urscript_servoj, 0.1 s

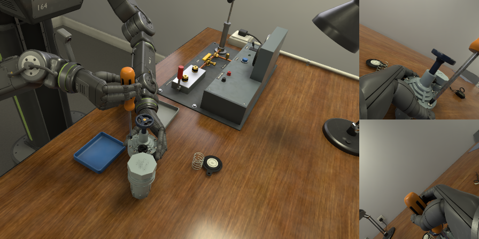R joints 12 43 -13 123 11 -36 120, 571 -213 241, 65 75 -10, 76 -65 4, 8, tips 14 28 103, 20 50 104, 8 48 105, -8 37 48, -18 35 42. L joints 50 -3 -70 57 -1 -12 126, 601 -223 70, 8 -95 -31, -100 -8 -1, 72, tips 12 1 104, 18 -88 105, 3 -78 107, -11 -78 103, -23 -77 90. Torso joints 637. Camera 840 -581 566, -29 69 -67, 87 49 12
servoj([0.2062, 0.7472, -0.2206, 2.1446, 0.1950, -0.6275, 2.0867]) # right
rq_move(229) # right
set_thumb([0.014, 0.028, 0.103]) # right
set_index([0.020, 0.050, 0.104]) # right
set_middle([0.008, 0.048, 0.105]) # right
set_ring([-0.008, 0.037, 0.048]) # right
set_little([-0.018, 0.035, 0.042]) # right
servoj([0.8666, -0.0543, -1.2220, 1.0029, -0.0218, -0.2055, 2.2011]) # left
rq_move(28) # left
set_thumb([0.012, 0.001, 0.104]) # left
set_index([0.018, -0.088, 0.105]) # left
set_middle([0.003, -0.078, 0.107]) # left
set_ring([-0.011, -0.078, 0.103]) # left
set_little([-0.023, -0.077, 0.090]) # left
set_torso([0.637])

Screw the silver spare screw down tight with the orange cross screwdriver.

servoj([0.1894, 0.5379, -0.2041, 2.1914, -0.0893, -0.8243, 2.1195]) # right
rq_move(255) # right
set_thumb([0.014, 0.055, 0.091]) # right
set_index([0.018, 0.038, 0.100]) # right
set_middle([0.004, 0.034, 0.097]) # right
set_ring([-0.008, 0.037, 0.047]) # right
servoj([0.8735, -0.0528, -1.2318, 1.0004, -0.0055, -0.2091, 2.2065]) # left
rq_move(76) # left
set_thumb([0.016, -0.019, 0.105]) # left
set_index([0.015, -0.079, 0.107]) # left
set_middle([0.003, -0.065, 0.105]) # left
set_ring([-0.011, -0.077, 0.103]) # left
